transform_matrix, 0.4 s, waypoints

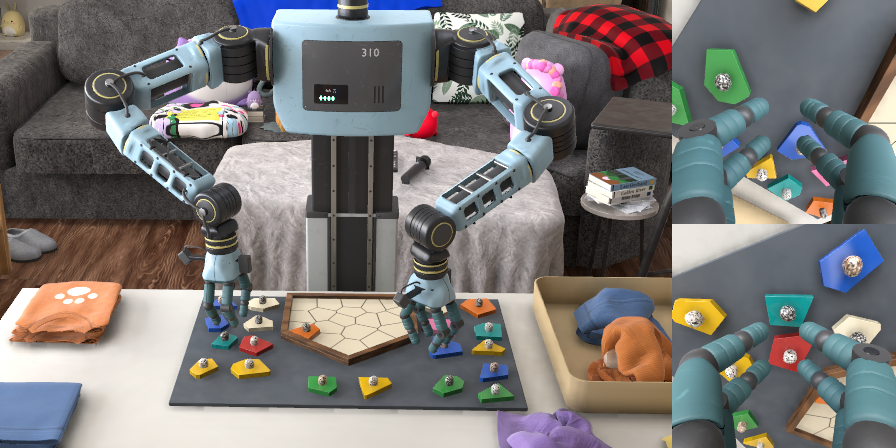R 386 -224 876, 3 7 -100, -95 30 0, 23, tips 19 -20 131, 19 20 131, -19 20 131, -19 -20 131. L 463 151 876, -5 5 -100, -69 -73 0, 24, tips 19 20 131, 19 -20 131, -19 -20 131, -19 20 131. Base. Camera 2037 27 1755, -92 -3 -39, -3 100 0
right matrix: -0.298 -0.954 0.025 0.386 -0.952 0.299 0.066 -0.224 -0.071 -0.005 -0.997 0.876; gripper: 0.023; thumb: 0.019 -0.020 0.131; index: 0.019 0.020 0.131; middle: -0.019 0.020 0.131; ring: -0.019 -0.020 0.131
left matrix: 0.726 -0.685 -0.054 0.463 -0.684 -0.728 0.046 0.151 -0.070 0.003 -0.998 0.876; gripper: 0.024; thumb: 0.019 0.020 0.131; index: 0.019 -0.020 0.131; middle: -0.019 -0.020 0.131; ring: -0.019 0.020 0.131
base: 0.000 0.000 0.000

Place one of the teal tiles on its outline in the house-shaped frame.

right matrix: -0.245 -0.969 0.020 0.381 -0.967 0.245 0.067 -0.218 -0.070 -0.003 -0.998 0.865; gripper: 0.024; index: 0.019 0.020 0.132; middle: -0.019 0.020 0.132; ring: -0.019 -0.020 0.132
left matrix: 0.720 -0.691 -0.054 0.533 -0.690 -0.722 0.047 0.273 -0.071 0.004 -0.997 0.865; thumb: 0.019 0.021 0.131; ring: -0.019 0.019 0.131
